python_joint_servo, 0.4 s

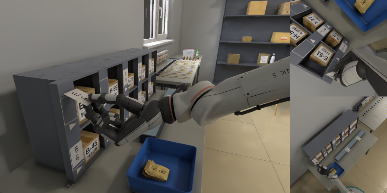R joints -4 -7 128 126 24 38, 705 105 294, 89 29 35, 31 16 -94, 0, tips 21 54 177, 33 73 178, 9 77 178, -14 57 91, -30 56 82. Torso joints 328. Base. Camera 357 410 485, 48 -80 -36, -85 -52 1
arm.servo_j([-0.078, -0.119, 2.233, 2.204, 0.411, 0.666])
arm.gripper.move(0.000)
arm.move_thumb(0.021, 0.054, 0.177)
arm.move_index(0.033, 0.073, 0.178)
arm.move_middle(0.009, 0.077, 0.178)
arm.move_ring(-0.014, 0.057, 0.091)
arm.move_little(-0.030, 0.056, 0.082)
torso.move(0.328)
base.move(0.000, 0.000, 0.000)

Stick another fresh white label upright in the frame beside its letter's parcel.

arm.servo_j([-0.084, -0.090, 2.182, 1.892, 0.317, 1.036])
arm.move_ring(-0.014, 0.057, 0.092)
arm.move_little(-0.030, 0.056, 0.083)
